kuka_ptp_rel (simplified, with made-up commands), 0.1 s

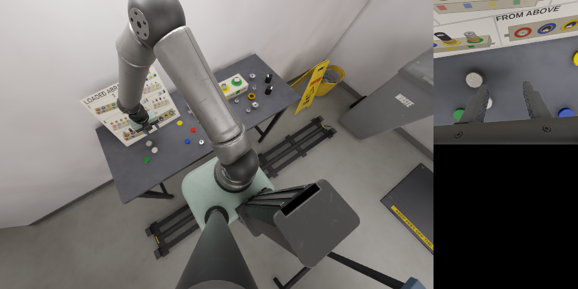R joints -5 40 28 115 -33 33 56, 448 217 81, 0 0 -100, 0 -100 0, 47. Torso joints 534. Base. Camera -20 120 755, 31 -20 -93, -53 -85 0

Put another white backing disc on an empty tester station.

PTP_REL {A1 -1.90, A2 0.82, A3 -0.31, A4 -1.12, A5 0.06, A6 0.23, A7 1.28}
